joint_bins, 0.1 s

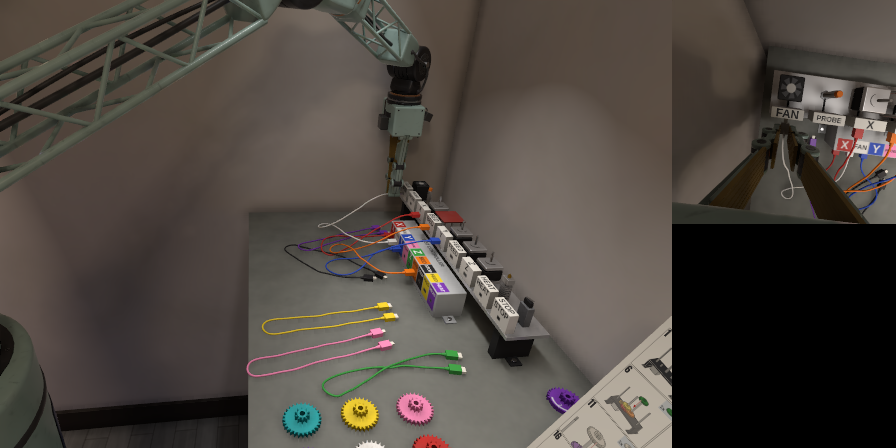R joints 5 61 56 -1 63 41, 1061 -89 109, 1 -1 -100, -72 -70 0, 15. Torso joints 166. Base. Camera -18 -588 573, 75 48 -45, 56 -82 8

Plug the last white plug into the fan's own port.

128 128 127 128 129 128 0 128 128 128 128
